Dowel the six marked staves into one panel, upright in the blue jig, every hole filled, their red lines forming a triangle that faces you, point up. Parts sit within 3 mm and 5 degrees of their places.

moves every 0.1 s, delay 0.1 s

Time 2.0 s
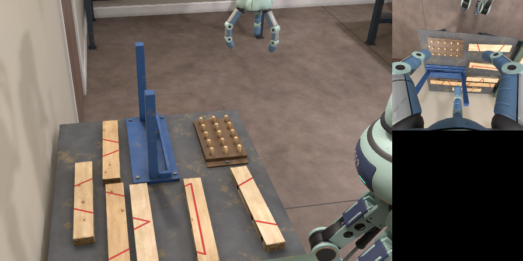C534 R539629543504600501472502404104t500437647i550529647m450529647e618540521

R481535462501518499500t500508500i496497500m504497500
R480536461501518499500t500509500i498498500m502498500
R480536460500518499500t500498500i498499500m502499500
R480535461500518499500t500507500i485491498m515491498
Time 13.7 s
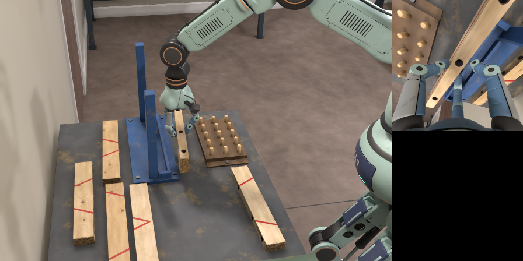C534 R489698547500600499401500486025t500475647i516509645m485509645e560585531

R496498520501496500500
R497499510500498500500
Rt500512496i493495496m508495496
hold
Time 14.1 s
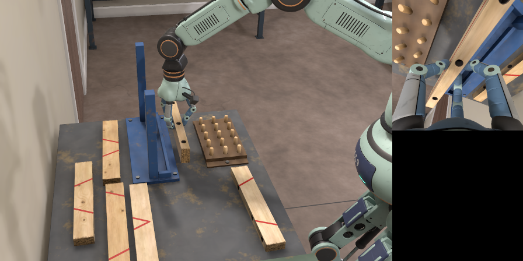C534 R488697554500600499402500480025t500475647i516510645m486510645e559588536

R501499499501500500500
Rm505493496
R500499500
R498499500
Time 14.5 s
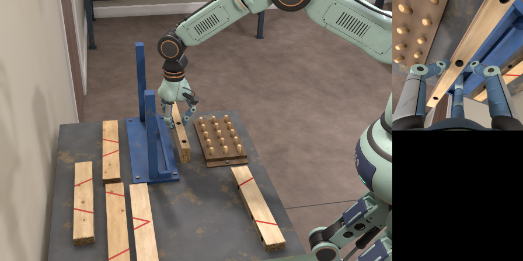C534 R488697554500600500402500480023t500475647i514510644m488511644e560588536

R491499499501500500500t500512495i496493497m503492497
R483500498503500499500
R477500498504501499500
R474500498505501499500
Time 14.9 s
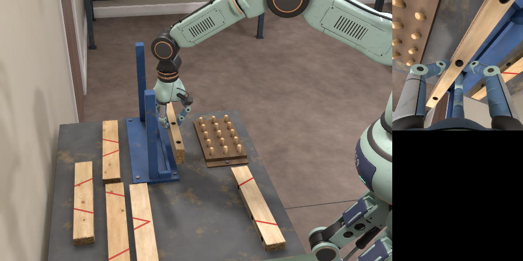C534 R483697554501600503402502480022t500475647i513510644m488510644e558591535

R475500497504500499500
R478502497503500499500i495495497m505494497
R486505499502500500500
R492508499
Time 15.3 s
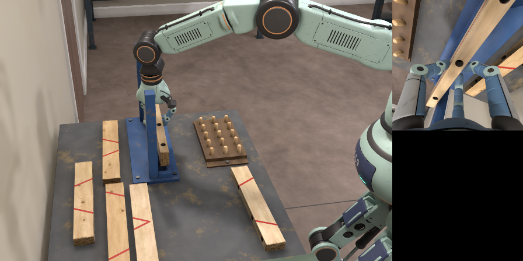C534 R472698553503600508402504481022t500475647i513511643m489511644e552607533

R496509500
R498510500
R499511500
R500510499i497494498m504493497
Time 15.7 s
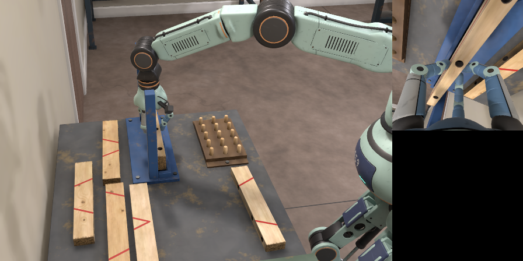C534 R472702553503600509402504481021t500475647i512510643m489510644e551610533

R501506496
R501505493
R500503496498500500500
R500503500497500500500
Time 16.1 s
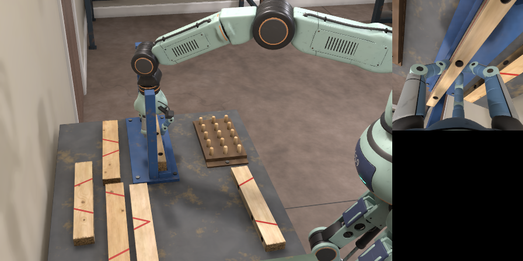C534 R472705551503600508402504481021t500475647i511510643m489510643e551611532

R499506502496500499500
R499508502495500499500i499494498m503493497
R499505502
hold
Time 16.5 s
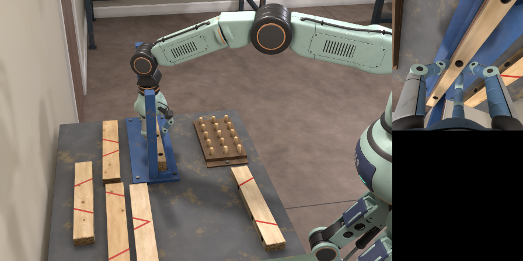C534 R472707552504600502402504481021t500475647i512510643m490510643e550615534

R499501500
Ri499494498m502493498
R500500500
hold
hold
